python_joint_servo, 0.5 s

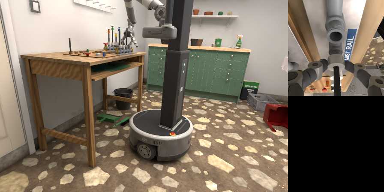R joints -9 54 -50 102 28 97 75, 515 -121 929, -12 49 -86, -99 -15 5, 31, tips 0 -28 175, 30 108 170, 0 26 177, -30 108 170. Torso joints 802. Base. Camera -606 1357 999, 48 -81 -32, -85 -52 5
arm.servo_j([-0.161, 0.939, -0.876, 1.780, 0.496, 1.697, 1.301])
arm.gripper.move(0.031)
arm.move_thumb(0.000, -0.028, 0.175)
arm.move_index(0.030, 0.108, 0.170)
arm.move_middle(0.000, 0.026, 0.177)
arm.move_ring(-0.030, 0.108, 0.170)
torso.move(0.802)
base.move(0.000, 0.000, 0.000)

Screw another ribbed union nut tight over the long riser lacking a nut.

arm.servo_j([-0.346, 0.923, -1.096, 2.155, 1.036, 1.575, 1.727])
arm.gripper.move(0.016)
arm.move_thumb(0.000, -0.014, 0.171)
arm.move_index(0.030, 0.098, 0.175)
arm.move_middle(0.000, 0.007, 0.171)
arm.move_ring(-0.030, 0.099, 0.175)
